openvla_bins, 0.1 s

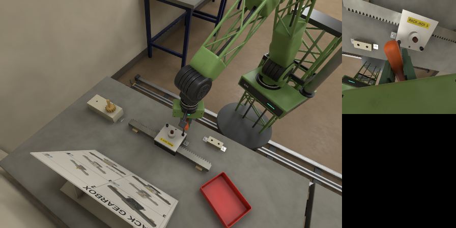R 57 49 758, -5 60 80, -100 -6 -2, 17. Base. Camera 763, 4 -59 -81

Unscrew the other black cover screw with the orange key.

128 128 129 129 111 105 0 128 128 128
